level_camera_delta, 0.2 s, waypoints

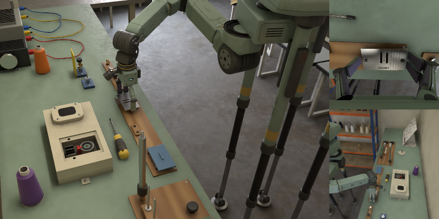R -110 803 1085, 0 100 0, -41 0 91, 110. Base. Camera 1626, 2 61 79, 100 -4 0

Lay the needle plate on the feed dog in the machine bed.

R500500500500500500490 B500500500
